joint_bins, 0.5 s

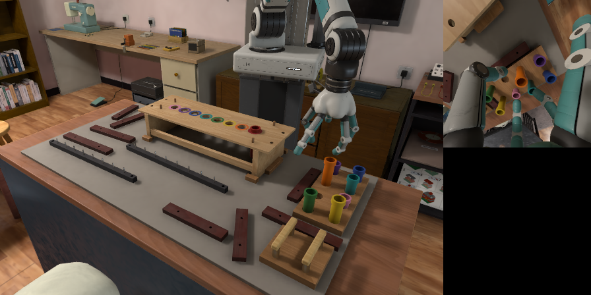R joints -31 37 92 0 51 -45, 559 300 157, 0 -1 -100, 23 97 -1, 64, tips 0 -40 147, 113 -37 129, 24 32 147, -24 32 147, -113 -37 129. Torso joints 711. Base. Camera 1354 310 571, -81 -32 -50, -36 93 0

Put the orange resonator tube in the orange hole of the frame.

125 133 119 128 132 131 104 128 128 128 128 128 128 128 128 128 128 128 128 128 128 128 128 128 128 128
